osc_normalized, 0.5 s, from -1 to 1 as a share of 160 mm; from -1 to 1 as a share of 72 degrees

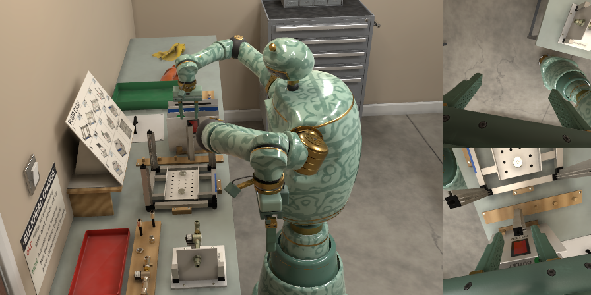R 425 -312 225, 1 0 -100, 100 -1 1, 46. L 228 579 386, 0 0 -100, 0 -100 0, 110. Base. Camera 361 1513 1187, -3 -85 -52, -100 5 -3

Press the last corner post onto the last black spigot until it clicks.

[0.016, -0.060, -0.128, 0.004, 0.007, -0.007, 0.17, 0.000, 0.000, 0.000, 0.000, 0.000, 0.000, -1.00, 0.000, 0.000, 0.000]
